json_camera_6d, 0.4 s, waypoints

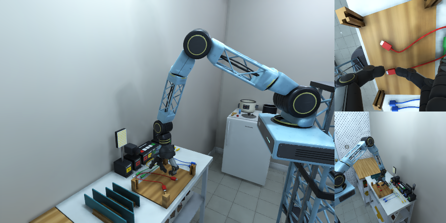R 4 354 1046, 10 98 15, -66 -5 75, 24, tips 0 -25 158, 30 125 157, 0 23 160, -30 123 158. Camera 710, 1 -96 -28
{"arm": {"position": [0.004, 0.354, 1.046], "rotation": [-0.742, 0.171, -0.649, -0.664, -0.048, 0.746], "gripper": 0.024, "thumb": [0.000, -0.025, 0.158], "index": [0.030, 0.125, 0.157], "middle": [0.000, 0.023, 0.160], "ring": [-0.030, 0.123, 0.158]}}

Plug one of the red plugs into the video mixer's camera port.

{"arm": {"position": [0.011, 0.354, 1.056], "rotation": [-0.943, 0.216, -0.254, -0.272, -0.062, 0.960], "gripper": 0.025, "thumb": [0.000, -0.024, 0.158], "index": [0.030, 0.125, 0.157], "middle": [0.000, 0.023, 0.160], "ring": [-0.030, 0.125, 0.157]}}
